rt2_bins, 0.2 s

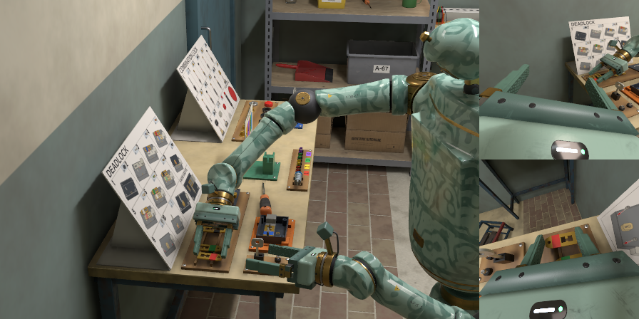R 661 -80 30, 30 76 -57, 93 -36 1, 60. L 579 177 178, 83 -56 -7, -55 -78 -30, 110. Base. Camera 812 1299 966, -15 -89 -44, -99 17 -1

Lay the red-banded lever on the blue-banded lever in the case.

0 121 124 138 131 128 110 140 128 128 128 128 128 128 0 128 128 128
